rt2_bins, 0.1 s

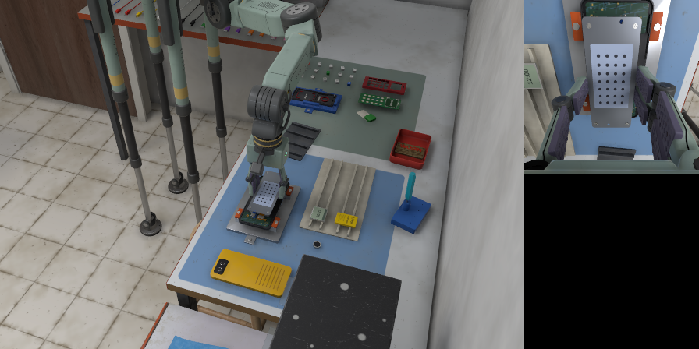R 542 -562 68, 0 1 -100, -100 1 0, 55. Base. Camera 812 -1381 926, -24 69 -69, 95 32 -1

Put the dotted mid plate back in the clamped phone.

0 127 127 126 128 128 128 159 128 128 128
